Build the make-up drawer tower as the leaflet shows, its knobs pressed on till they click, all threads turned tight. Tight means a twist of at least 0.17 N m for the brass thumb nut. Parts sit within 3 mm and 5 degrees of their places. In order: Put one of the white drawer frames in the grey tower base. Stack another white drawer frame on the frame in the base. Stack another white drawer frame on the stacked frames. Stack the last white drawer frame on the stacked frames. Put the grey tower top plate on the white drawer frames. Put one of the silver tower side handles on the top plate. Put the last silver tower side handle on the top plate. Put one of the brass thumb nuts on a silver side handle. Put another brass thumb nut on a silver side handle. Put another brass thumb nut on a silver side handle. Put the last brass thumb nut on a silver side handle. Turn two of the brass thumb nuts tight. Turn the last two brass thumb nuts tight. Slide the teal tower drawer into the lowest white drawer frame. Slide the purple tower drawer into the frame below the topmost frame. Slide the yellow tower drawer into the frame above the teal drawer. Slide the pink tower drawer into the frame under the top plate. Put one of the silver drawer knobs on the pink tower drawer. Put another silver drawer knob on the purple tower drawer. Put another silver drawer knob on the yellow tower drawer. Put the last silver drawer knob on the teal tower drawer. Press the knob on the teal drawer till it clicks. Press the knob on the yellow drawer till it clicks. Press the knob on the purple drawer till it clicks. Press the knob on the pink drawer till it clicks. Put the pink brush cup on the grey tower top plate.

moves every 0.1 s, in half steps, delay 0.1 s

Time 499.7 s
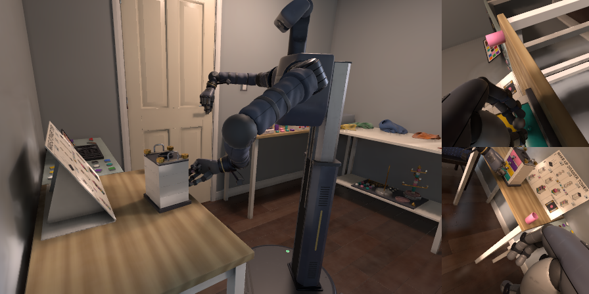C516 R485544621500600500466500406029t515525624i524569625m506569625r490540566l478540559e568497652 L473599470427541445560500420012t515468624i524440625m506441625r490457556l478458551e514534410

L497508498500502500500
L495512496
L494514495
L492512494
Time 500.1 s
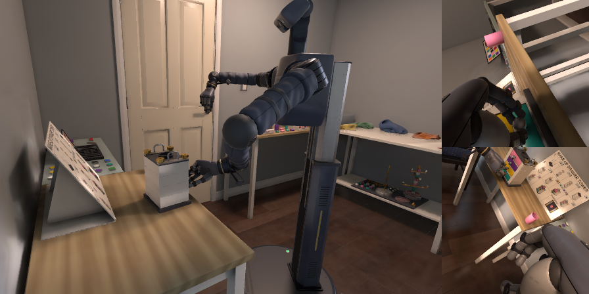C516 R485544621500600500466500406029t515525624i524569625m506569625r490540566l478540559e568497652 L472600470427541446560500420012t515468624i524440625m506441625r490457556l478458551e514534410

L491506493
L489502491
L491500493
L492500494
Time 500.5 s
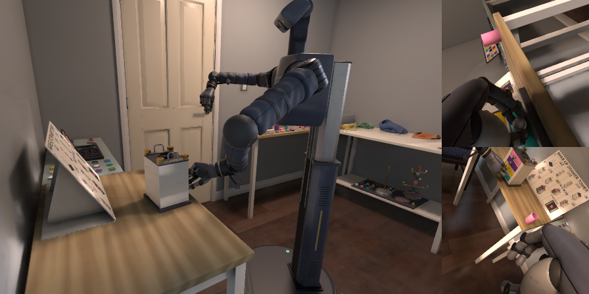C516 R485544621500600500466500406029t515525624i524569625m506569625r490540566l478540559e568497652 L470602468427541446560500420012t515468624i524440625m506441625r490457556l478458551e515534409

hold
hold
hold
R500504490500498503500 Lt501492498i499505498m500504498
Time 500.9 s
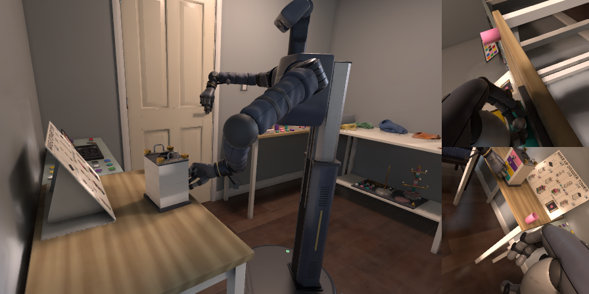C516 R485544621500600500466500406029t515525624i524569625m506569625r490540566l478540559e568497652 L469602467427541446560500420012t515468624i524440625m505441625r490457556l478458551e515534409

R499508479501494506500t500504500i500496500m500496500 Lt501500500i500501500m500501500
R498514460501488511500t500505500m500495500 Lt500501500i500498500m500498500
R501522442500482516500i500496500m500495500 Lt500502500i500497500m500497500
R500528426502478520500t500504500i500495500m500495500 Lt500503500i500496500m500496500
